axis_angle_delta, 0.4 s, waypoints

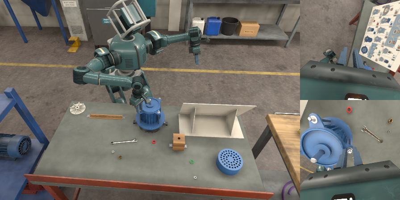R 451 -199 965, 0 0 -100, 28 -96 1, 19. L 416 311 1087, 26 6 -96, 76 -63 17, 19. Base. Camera 1162 -620 1839, -59 42 -69, 59 81 -1

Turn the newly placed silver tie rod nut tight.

right position: 0.0 0.1 0.1; rotation: 0.00 0.01 1.00 49.6
left position: 0.0 -0.1 0.0
base: 0.0 0.0 0.1
